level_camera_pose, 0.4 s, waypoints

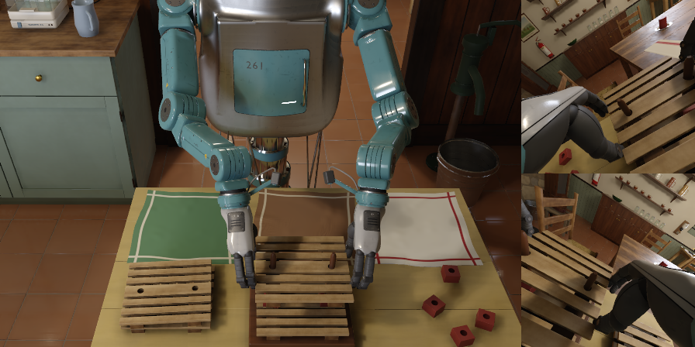R -12 834 734, 22 98 -1, -10 1 -100, 58, tips 9 10 124, 18 87 125, 4 80 124. L 187 831 735, -19 98 0, -7 -1 100, 65, tips 11 -8 124, 18 -88 125, 4 -89 125. Base. Camera 1779, 0 62 78, 100 0 0
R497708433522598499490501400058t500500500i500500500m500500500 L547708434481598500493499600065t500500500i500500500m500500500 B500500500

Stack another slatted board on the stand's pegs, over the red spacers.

R499711434521598499492501400043t506503501i503496500 L545710434479598500494499600068t504502501i503500500m500501500
